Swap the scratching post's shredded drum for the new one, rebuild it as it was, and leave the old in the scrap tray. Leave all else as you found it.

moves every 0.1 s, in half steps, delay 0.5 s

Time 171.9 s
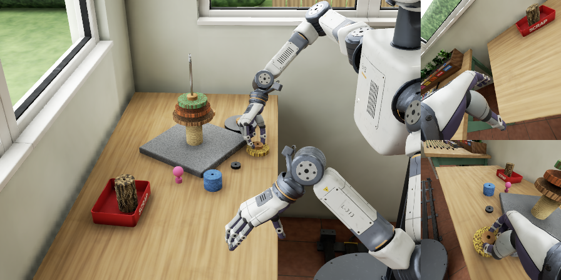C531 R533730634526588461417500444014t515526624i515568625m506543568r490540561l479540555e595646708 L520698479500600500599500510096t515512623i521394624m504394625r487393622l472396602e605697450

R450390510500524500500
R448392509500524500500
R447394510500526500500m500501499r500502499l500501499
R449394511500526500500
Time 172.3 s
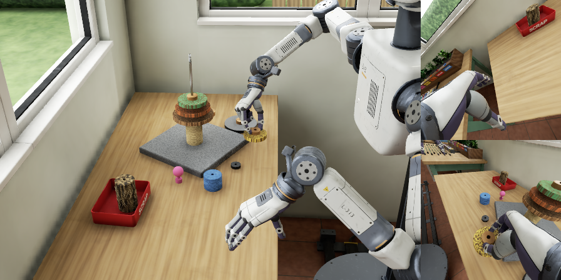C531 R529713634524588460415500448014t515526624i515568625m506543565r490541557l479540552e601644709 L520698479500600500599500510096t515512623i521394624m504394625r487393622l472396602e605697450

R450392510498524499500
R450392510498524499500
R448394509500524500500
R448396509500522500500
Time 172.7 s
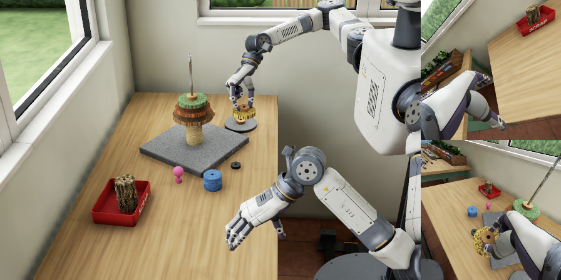C531 R520692636517589457407500463015t515527624i515568625m506544563r490541557l478541552e603642710 L520698479500600500599500510096t515512623i521394624m504394625r487393622l472396602e605697450

R445394509500520500500
R442398512500520500500e439476485 Le500500500
R435402512500522500500
R429406513500528500500
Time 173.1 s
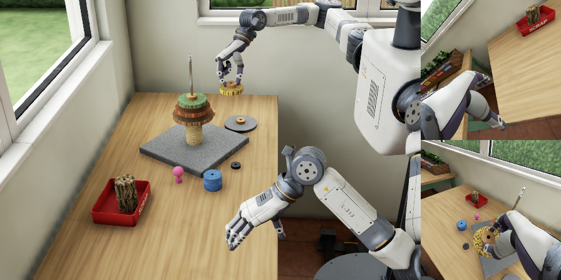C531 R511674638511588454403500477015t515527624i515568625m506545562r490543556l478542551e599642709 L520698479500600500599500510096t515512623i521394624m504394625r487393622l472396602e605697450

R426430514500528500500
R425462513502526501500
R432492513502518501500
R450508510502510501500
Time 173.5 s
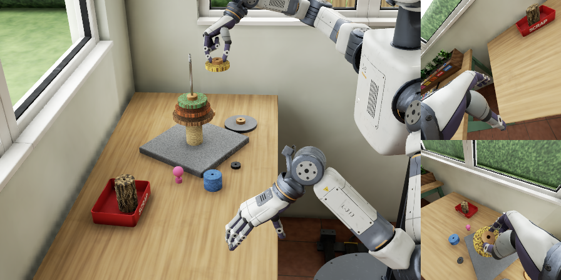C531 R498651640503588453400500493015t515527624i515568625m506545562r490543556l478542551e588639707 L520698479500600500599500510096t515512623i521394624m504394625r487393622l472396602e605697450

R468512507
hold
hold
hold
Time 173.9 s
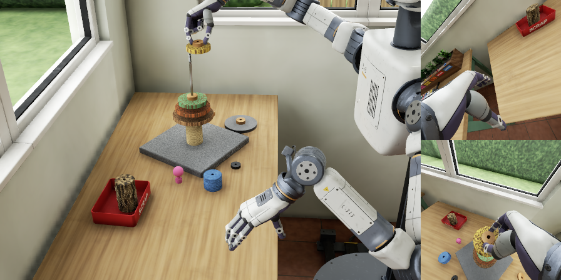C531 R483639642495588453401500511015t515527624i515568625m506545562r490543556l478542551e576634702 L520698478500600500599500510096t515512623i521394624m504394625r487393622l472396602e605697450

hold
hold
R502506501
R502510501
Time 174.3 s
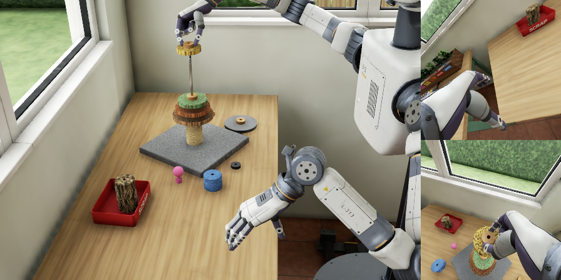C531 R478641643494588454401500513015t515527624i515568625m506545562r490543556l478542551e571633700 L520698479500600500599500510096t515512623i521394624m504394625r487393622l472396602e605697450

R502512501
R500510500
R500512500
R500512500
R500508500
hold
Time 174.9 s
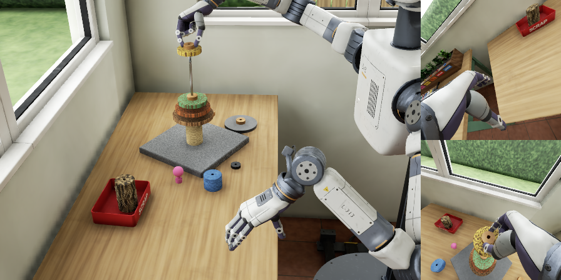C531 R478642643494589454401500513015t515527624i515568625m506545562r490543556l478542551e572634700 L520698478500600500599500510096t515512623i521394624m504394625r487393622l472396602e605697450

hold
hold
R500516500
R502532501
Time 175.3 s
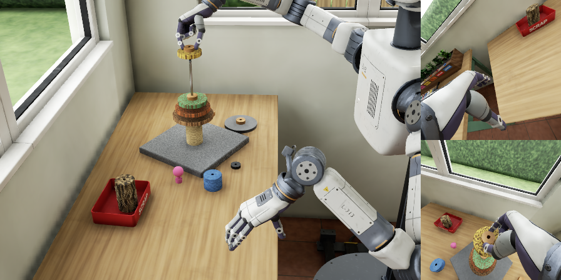C531 R478644643494589454401500513015t515527624i515568625m506545562r490543556l478542551e572634700 L520698479500600500599500510096t515512623i521394624m504394625r487393622l472396602e605697450

R502548501
R500556500
R500570500e518510509
R500584500
R500590500
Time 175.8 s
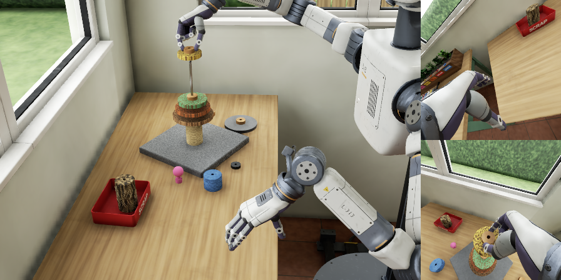C531 R478646643494589454401500513015t515527624i515568625m506545562r490543556l478542551e573635700 L520698478500600500599500510096t515512623i521394624m504394625r487393622l472396602e605697450

R500592500
R499582502
R500566500t503518495i503482495
R500546500t501506499i501494499
